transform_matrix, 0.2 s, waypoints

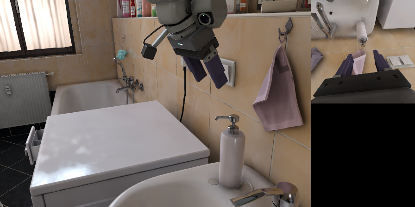R 543 -257 311, 41 -29 -86, 58 82 0, 61. Camera 6 -404 447, 83 44 -33, 46 -89 -5
matrix: -0.702 0.579 0.414 0.543 0.501 0.815 -0.291 -0.257 -0.506 0.003 -0.863 0.311; gripper: 0.061

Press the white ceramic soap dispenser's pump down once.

matrix: -0.706 0.579 0.409 0.530 0.501 0.816 -0.289 -0.248 -0.501 0.001 -0.865 0.324; gripper: 0.090
